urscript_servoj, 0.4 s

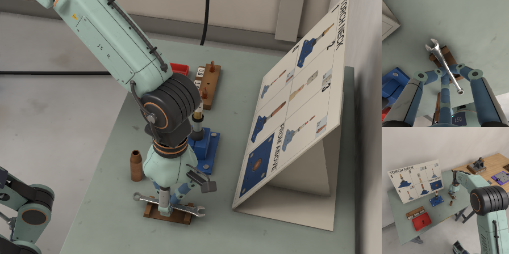R joints 30 38 78 9 56 126, 496 -282 30, 1 5 -100, -94 -33 -3, 4, tips 0 -6 146, 15 9 147, -6 3 146. Torso joints 224. Camera 526 -1018 907, 0 73 -68, 100 3 4
servoj([0.5222, 0.6648, 1.3613, 0.1588, 0.9847, 2.1969])
rq_move(247)
set_thumb([0.000, -0.006, 0.146])
set_index([0.015, 0.009, 0.147])
set_middle([-0.006, 0.003, 0.146])
set_torso([0.224])

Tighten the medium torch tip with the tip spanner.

servoj([0.5108, 0.5632, 1.3526, 0.1231, 1.0853, 2.1656])
rq_move(213)
set_thumb([0.000, 0.016, 0.131])
set_index([-0.015, -0.010, 0.124])
set_middle([0.021, -0.012, 0.124])
